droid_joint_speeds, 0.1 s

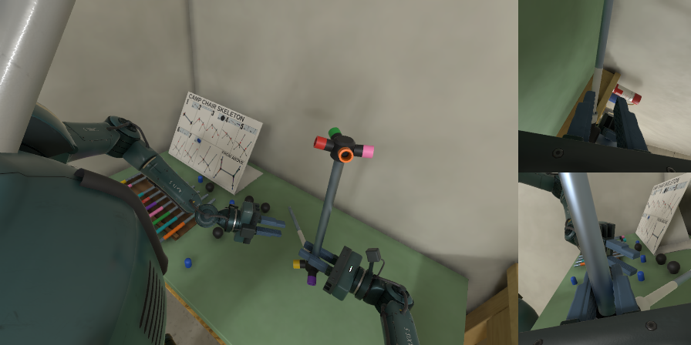R joints 46 22 -62 48 -33 80 -111, 483 -30 159, -22 98 0, 98 22 -1, 18. L joints 56 45 -105 99 -67 -32 54, 501 78 124, 74 -64 -22, 29 1 96, 24. Torso joints 441. Base. Camera 121 -186 677, 57 55 -61, 74 -67 8

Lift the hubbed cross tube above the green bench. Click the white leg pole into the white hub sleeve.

[0.01, 0.08, 0.00, 0.19, -0.04, -0.10, 0.00, 1.00, 0.43, 0.81, -0.31, 0.44, 0.01, 0.82, -0.22, 0.78, -0.002, 0.000, 0.000, 0.00]
